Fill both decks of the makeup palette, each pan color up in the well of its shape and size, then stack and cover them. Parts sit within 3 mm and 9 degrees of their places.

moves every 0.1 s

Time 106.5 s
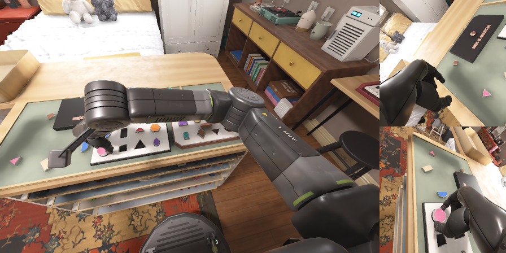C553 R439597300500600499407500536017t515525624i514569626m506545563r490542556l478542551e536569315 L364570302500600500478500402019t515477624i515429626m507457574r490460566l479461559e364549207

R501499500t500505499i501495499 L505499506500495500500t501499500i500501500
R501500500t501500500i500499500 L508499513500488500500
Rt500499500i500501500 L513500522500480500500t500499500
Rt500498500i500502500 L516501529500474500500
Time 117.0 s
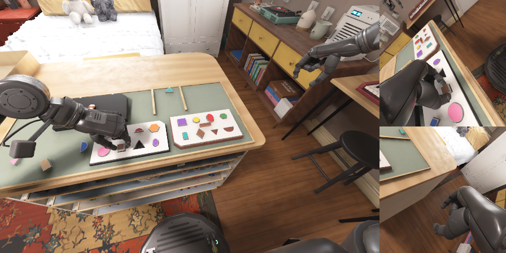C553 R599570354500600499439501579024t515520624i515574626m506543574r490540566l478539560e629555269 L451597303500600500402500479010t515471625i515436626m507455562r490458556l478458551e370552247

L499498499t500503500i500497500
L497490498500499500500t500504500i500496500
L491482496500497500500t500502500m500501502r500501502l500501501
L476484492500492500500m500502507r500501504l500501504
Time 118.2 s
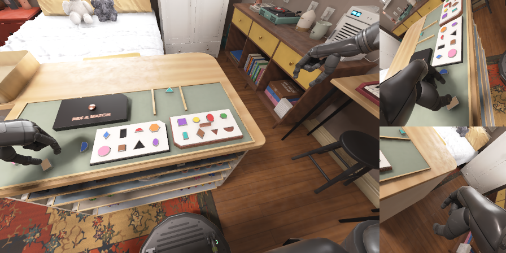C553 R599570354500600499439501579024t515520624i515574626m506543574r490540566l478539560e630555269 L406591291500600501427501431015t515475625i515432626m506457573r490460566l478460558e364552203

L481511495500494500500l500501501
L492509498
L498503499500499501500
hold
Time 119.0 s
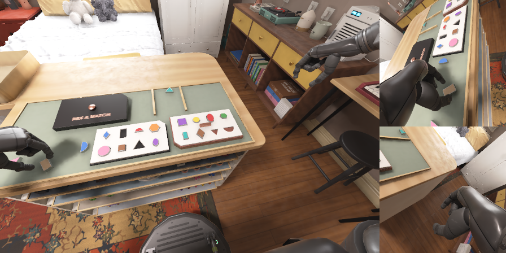C553 R599570354500600499439501579024t515520624i515574626m506543574r490540566l478539560e630555269 L401596290500600500431500427016t515475625i516431626m506456574r490460566l478461559e364552199

L500515500
L500510499
L500505499
hold
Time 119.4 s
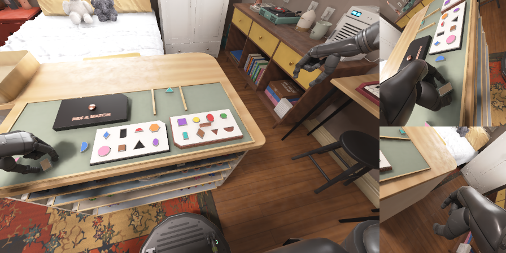C553 R599570354500600499439501579024t515520624i515574626m506543574r490540566l478539560e630555269 L401600290500600500431500427017t515476625i515431626m506456574r490460566l478461559e364552199

hold
Lt500494500i500505500
L500499500
Lt500494500i500506500
L499500500t500495500i500507500
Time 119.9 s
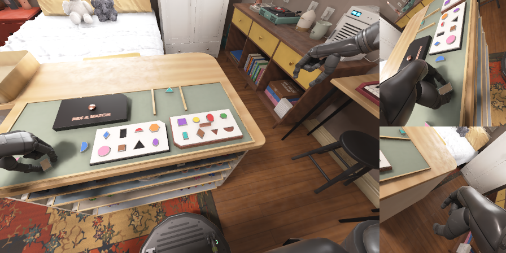C553 R599570354500600499439501579024t515520624i515574626m506543574r490540566l478539560e629555269 L401600290500600500431500427009t515470625i515435626m506456574r490460566l478461559e364552199

Lt500495500i500506500
Lt500495499i501508499
Li501506498m500500499
Lt501492497i502510496m500500497r500500497l501500498
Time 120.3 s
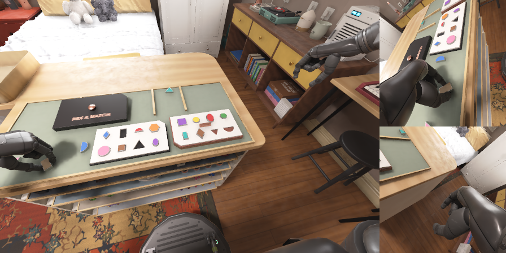C553 R599570354500600499439501579024t515520624i515574626m506543574r490540566l478539560e629555269 L401600290500600500431500427006t515468625i515438626m506456574r490460566l478461559e364552199

Lt501491497i502511496
L500498499t501490497i501510497m500500497r500500497l501499497
L502489500500501500500m500500497r500500497
L507479503500503500500m500500497r500500497l501499498
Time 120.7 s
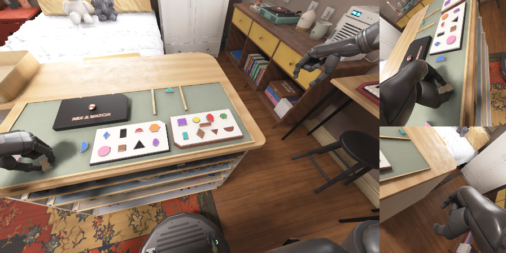C553 R599570354500600499439501579024t515520624i515574626m506543574r490540566l478539560e630555269 L401598290500600500431500428005t515468624i515439625m507456570r490460563l479460556e364552199

L521476512500508500500m500500497r500500497l500500498
L535480522500513500500e495497544
L548488529500518500500m500500497r500499497l500500498e498495560
Re501497498 L556495533500520500500e503494569
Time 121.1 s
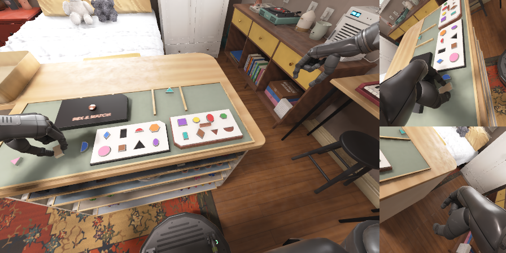C553 R599570354500600500439501579024t515520624i515574626m506543574r490540566l478539560e630555269 L414591298500600500419500441005t515468624i515439626m507456567r490460559l479460554e363551216

L558500534500521500500m500500497r500499498l500499498e509495571
L557499533500521500500
L552500529500519499500m500499497r500499498l500499498
L545501525501516499500
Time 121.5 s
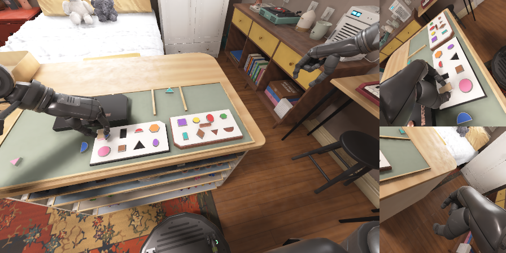C553 R599570354500600499439501579024t515520624i515574626m506543574r490540566l478539560e630554269 L438591311500600499406499467005t515468624i515439626m507456564r490459557l478459552e369550245

L531505518501511499500
L518509510501507500500r499498499
L507508503
hold
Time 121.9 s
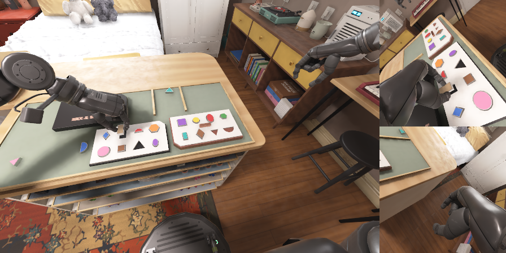C553 R599570354500600499439501579024t515520624i515574626m506543574r490540566l478539560e630554268 L447594317500600499402500478006t515468624i515439626m507455563r490457556l478459551e374551255

hold
hold
hold
L499502499
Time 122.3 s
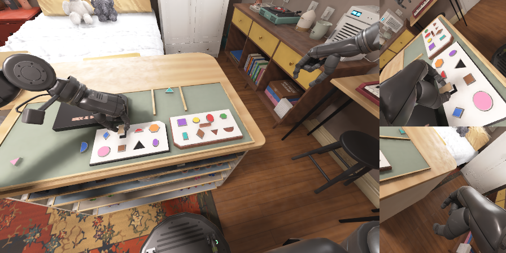C553 R599570354500600499439501579024t515520624i515574626m506543574r490540566l478539560e630554268 L448594317500600500402500478006t515468624i515439626m507455563r489457556l478459551e374552256

L499506499500499499500
L499506498
L499504498
L499501499
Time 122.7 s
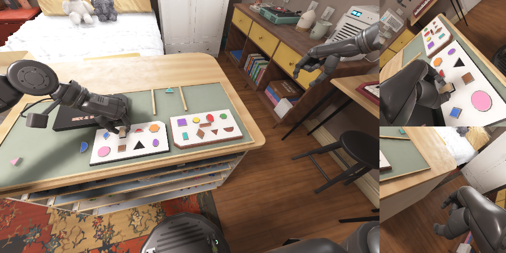C553 R599570354500600499439501579024t515520624i515574626m506543574r490540566l478539560e630554268 L448597317501600499403501477006t515468624i515439626m507455563r489457556l478459551e374553255

hold
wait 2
L499500499t500495499i501505499
Lt499500500i500501500
Lt500501500i500499500
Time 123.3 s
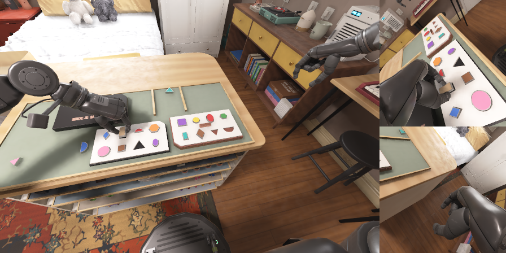C553 R599570354500600499439501579024t515520624i515574626m506543574r490540566l478539560e630554268 L447597317501600499403501477007t515468625i515438626m507455563r489457556l478459551e374553255

Lt501502500i500499500
Lt501502500i500498500
L499498498t500503500i500497500
L498491498500497500500t500503500i500496500m500500502r500501501l500501501e499492498
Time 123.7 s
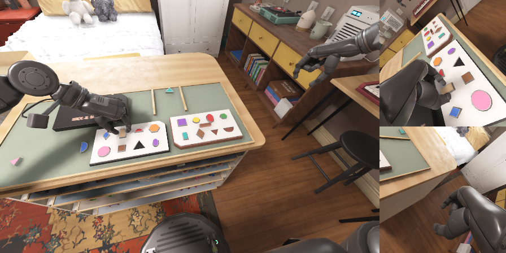C553 R599570354500600499439501579024t515520624i515574626m506543574r490540566l478539560e630554268 L447597317501600499403501477011t515471625i515435626m507455563r489457556l478459551e374553255

L496484497500493500500r500501502
L490485495500484500500m500502507r500502506l500501504
L484490492500475500500m500502508r500501504
L480495490500468500500m500502505r500501507l501501506
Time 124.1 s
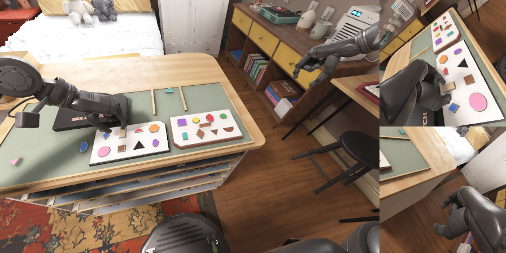C553 R599570354500600499439501579024t515520624i515574626m506543574r490540566l478539560e630554268 L444592315501600499410500457013t515473625i515432626m507457569r490459560l478460554e371549248

L478497489500465500500m499501503
L478499488500463501500m499500502r500501503l501501504
L478498489500462501500r500500502
L478499489500462500500m500499502e495495478
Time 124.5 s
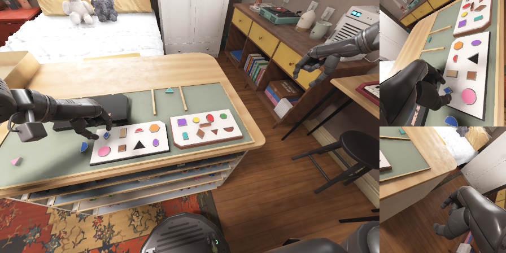C553 R599570354500600499439501579024t515520624i515574626m506543574r490540566l478539560e630554269 L435591311500600500444500417013t515473625i515432626m506458572r490460565l479461559e366548236

L478499489500463500500
L478499489500463500500
L478499489500463500500
L480500490500466500500
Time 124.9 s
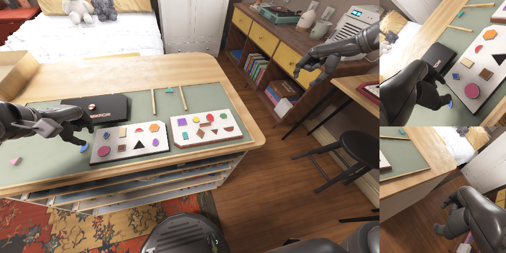C553 R599570354500600499439501579024t515520624i515574626m506543574r490540566l478539560e630554269 L426591307501600500494500400013t515473625i515432626m506457574r490459566l479461560e365547229

L483502492500471500500
L488507494500480500500
L493510496499488501500
L497507497
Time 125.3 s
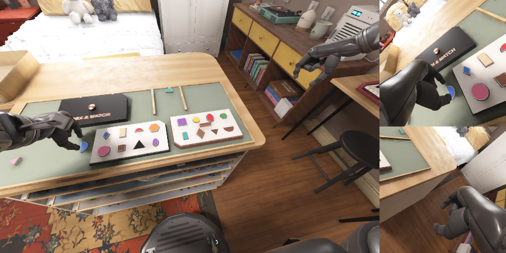C553 R599570354500600499439501579024t515520624i515574626m506543574r490540566l478539560e630554269 L420594304501600501525500403013t515473625i515432626m506457574r490459566l479461560e365547229

L499503498500498500500
hold
L500499499500500500500
hold
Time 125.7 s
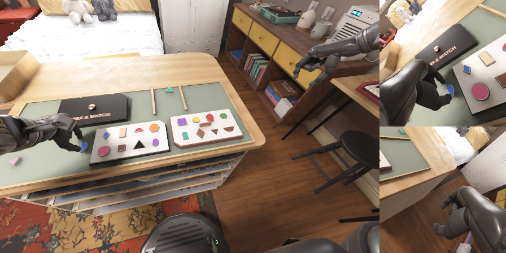C553 R599570354500600499439501579024t515520624i515574626m506543574r490540566l478539560e630554269 L420595304500600500527500404013t515473625i515432626m506457574r490459566l479461560e365548230

L500500500t500505500i500496500
L499502500t500510500i500491500
L499503499
L499503499
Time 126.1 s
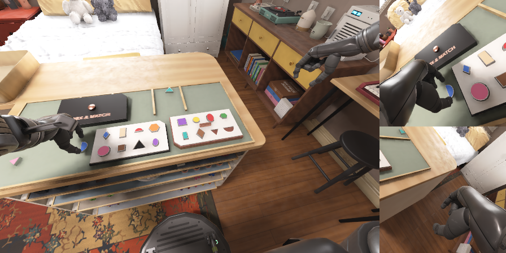C553 R599570354500600499439501579024t515520624i515574626m506543574r490540566l478539560e630554269 L420595304500600500527500404025t515481625i516425626m506457574r490459566l479461560e365548230

L500503499
L500502499
L500502498
L500503498e501498501
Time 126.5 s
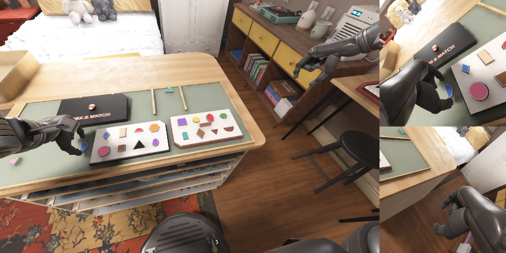C553 R599570354500600499439501579024t515520624i515574626m506543574r490540566l478539560e630554269 L420597304500600500527500404028t515483625i515423626m506457574r490459566l479461560e365548230

L499504499499500500500e501498502
L499505500e501500502
L500506499500500500500
L500506499
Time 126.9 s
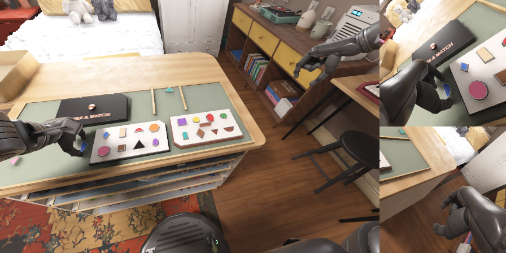C553 R599570354500600499439501579024t515520624i515574626m506543574r490540566l478539560e630554269 L420599304500600499527499404028t515483625i515423626m506457574r490459566l479461560e365548230

L499504499
hold
hold
L499500499t500495500i500504500
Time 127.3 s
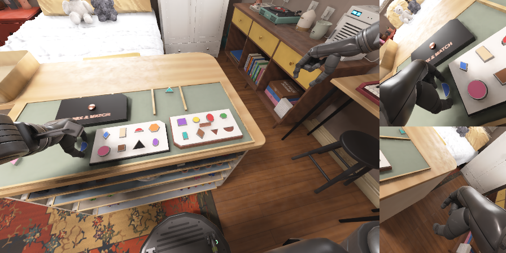C553 R599570354500600499439501579024t515520624i515574626m506543574r490540566l478539560e630554269 L420600304500600500527500404027t515483625i516424626m506457574r490459566l479461560e365549230

Lt500493500i500506500
hold
Lt500495500i500507499
Lt500495500i500508499
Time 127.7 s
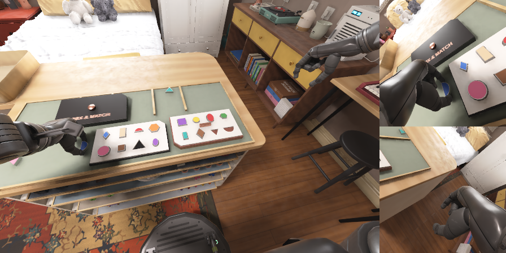C553 R599570354500600499439501579024t515520624i515574626m506543574r490540566l478539560e630554269 L420600304500600500527500404018t515476625i515428626m506457574r490459566l479461560e365549230

Lt500495500
Lt500497499i500505499r500500499
Lt500493498i501510498m500500497r500500497l500499498
Lt500492498l501500497
L500498499t500491498i501511498m500500497r500500497l501499497
L501489499m500500497r500500497l501499497
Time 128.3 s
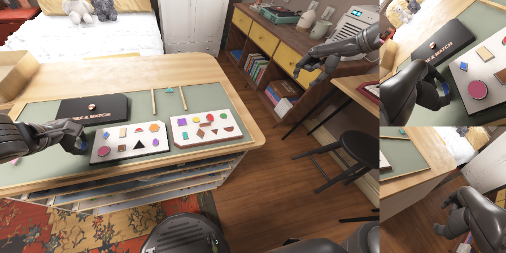C553 R599570354500600499439501579024t515520624i515574626m506543574r490540566l478539560e630554269 L420600304500600499527499404016t515474624i515429626m506457571r490459563l479461557e365549230

L505479500500502500500m500500497
L519474502500508500500t501493498i501508498m500500497r500500497l500500498
L534476505500514500500t501495499i501505499m500500497l500500498
L549483508500520500500m500499498r500499498e512485536
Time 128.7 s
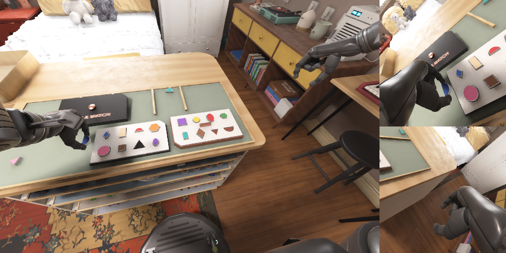C553 R599570354500600499439501579024t515520624i515574626m506543574r490540566l478539560e630554269 L428591305500600499517499401017t515475624i515430625m506457567r490459560l479460554e366545236

L558491509500524500500i500505499m500499500r500499500
L563496509500526500500t500495499l500500501
L564499509500526499500
L563499509500526499500t500493499i501506499e527495545
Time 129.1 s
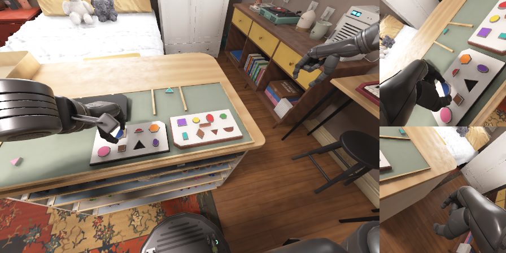C553 R599570354500600499439501579024t515520624i515574626m506543574r490540566l478539560e630554269 L453589309499600499481499402017t515475624i515430625m506456567r490459560l478460554e375542256

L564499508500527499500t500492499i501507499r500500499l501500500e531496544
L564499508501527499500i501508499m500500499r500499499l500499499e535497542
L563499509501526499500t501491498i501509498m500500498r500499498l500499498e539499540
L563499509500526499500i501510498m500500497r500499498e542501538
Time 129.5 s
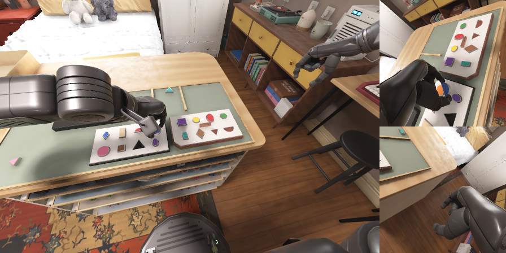C553 R599570354500600499439501579024t515520624i515574626m506543574r490540566l478539560e629554268 L481589313499600499445499416017t515475625i515430626m506456566r490458559l478459553e390539273

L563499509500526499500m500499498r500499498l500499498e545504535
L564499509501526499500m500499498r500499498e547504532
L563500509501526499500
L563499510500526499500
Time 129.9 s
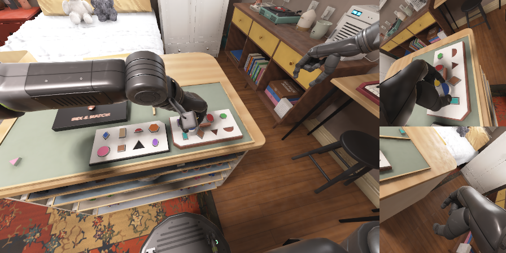C553 R599570354500600499439501579024t515520624i515574626m506543574r490540566l478539560e629554268 L507589317499600499418498442016t515474624i515431625m506455563r490457556l478458551e410541287

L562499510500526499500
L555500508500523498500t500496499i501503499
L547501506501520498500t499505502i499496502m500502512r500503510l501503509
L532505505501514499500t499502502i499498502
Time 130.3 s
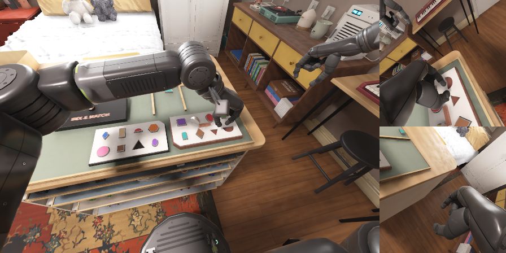C553 R598570353500600499439501579024t515520624i515574626m506543574r490540566l478539560e629554268 L531589320499600499404499473004t516467623i516438624m506456566r490458559l478459553e432547294

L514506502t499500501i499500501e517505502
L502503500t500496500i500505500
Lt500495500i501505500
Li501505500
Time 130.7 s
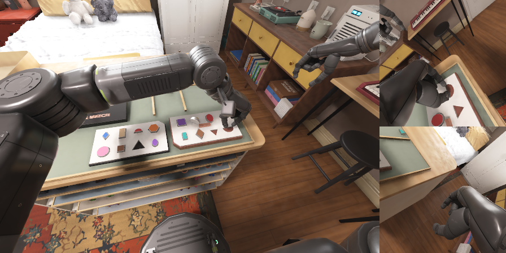C553 R598570354500600499439501579024t515520624i515574626m506543574r490540566l478539560e629554268 L535591321499600499402499479002t515466624i516440626m506457575r490460566l479461560e437548295

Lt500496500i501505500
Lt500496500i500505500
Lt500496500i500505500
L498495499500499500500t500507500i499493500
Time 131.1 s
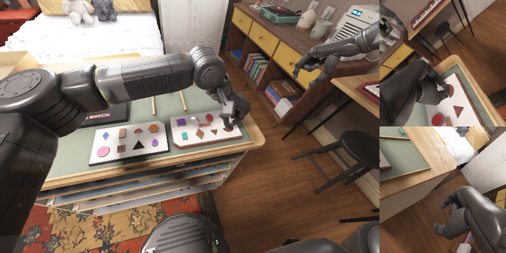C553 R598570354500600499439501579024t515520624i515574626m506543574r490540566l478539560e629554268 L535591321500600499402499478000t515461624i516446626m506457575r490460566l479461560e436548295

L496487499500497500500t500512500i499488499
L490482501500491500500
L482484503500483500500i499494500
L474489505500475500500
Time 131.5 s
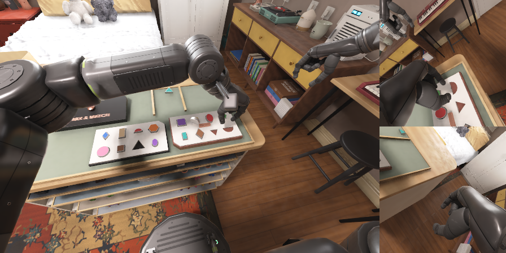C553 R598570354500600499439501579024t515520624i515574626m506543574r490540566l478539560e629554268 L531586322500600499406499466011t515472624i515435625m506457575r490460566l479461560e433543294

L469494506501470500500
L466496507501468500500e480478492
L466498507500466500500
L468500506500468500500
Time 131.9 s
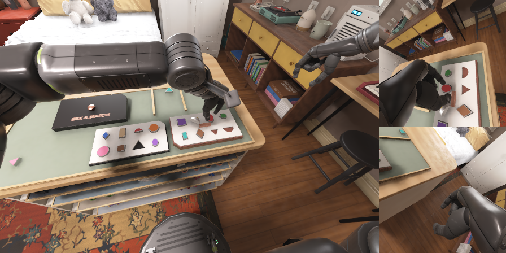C553 R598570354500600499439501579024t515520624i515574626m506543574r490540566l478539560e629554268 L518584325500600500431500428012t515473624i515434625m506457575r490460566l479461560e423535291

L472503505500472500500
L477505504500477500500
L483506503500483501500
L489505501500490501500
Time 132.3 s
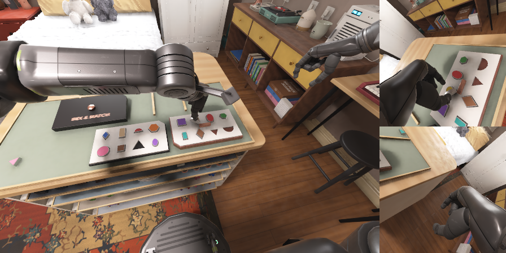C553 R599570354500600499439501579024t515520624i515574626m506543574r490540566l478539560e629554268 L508586327500600500459500409012t515473624i515434625m506457575r490460566l479461560e419533289

L495502500500495500500
hold
hold
L500506498500501501500
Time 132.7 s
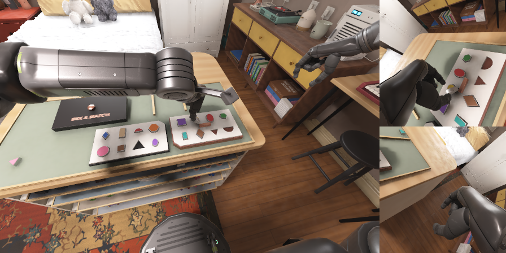C553 R599570354500600499439501579024t515520624i515574626m506543574r490540566l478539560e629554268 L507587328500600500463500407012t515473624i515434625m506457575r490460566l479461560e419533289

L500513497e503504502
L500514497e504504502
L500510498
L499505498
